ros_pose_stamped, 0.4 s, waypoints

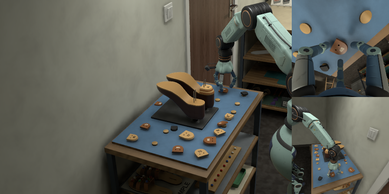R 456 -407 47, 1 0 -100, 9 -100 0, 61, tips 0 -38 147, 33 19 147, -34 20 147. Base. Camera -193 1382 1001, 48 -75 -47, -86 -50 -7
pose: {position: {x: 0.4558, y: -0.4066, z: 0.0467}, orientation: {x: -0.999, y: -0.047, z: -0.004, w: 0.002}}
gripper: {position: 0.0613}
thumb: {thumb_x: 0.0000, thumb_y: -0.0383, thumb_z: 0.1470}
index: {index_x: 0.0332, index_y: 0.0193, index_z: 0.1470}
middle: {middle_x: -0.0339, middle_y: 0.0196, middle_z: 0.1468}
base: {forward: 0.0000, left: 0.0000, turn_left: 0.000}

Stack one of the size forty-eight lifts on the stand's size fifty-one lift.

pose: {position: {x: 0.4541, y: -0.4059, z: 0.0289}, orientation: {x: -0.999, y: -0.049, z: 0.001, w: 0.001}}
gripper: {position: 0.0550}
thumb: {thumb_x: 0.0000, thumb_y: -0.0333, thumb_z: 0.1470}
index: {index_x: 0.0292, index_y: 0.0173, index_z: 0.1470}
middle: {middle_x: -0.0309, middle_y: 0.0176, middle_z: 0.1468}
base: {forward: -0.0003, left: 0.0004, turn_left: 0.000}
